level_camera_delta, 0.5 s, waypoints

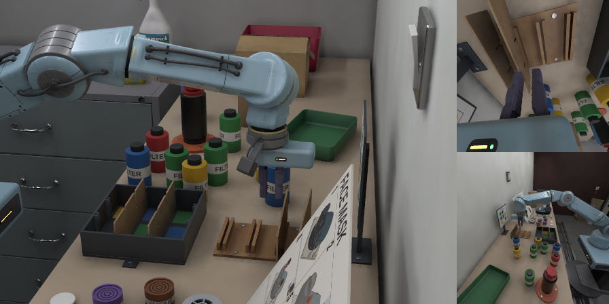R 59 536 1021, 0 100 0, -98 0 18, 14. Camera 643, -1 41 91, 100 1 0

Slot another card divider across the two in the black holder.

R522527496500500500500
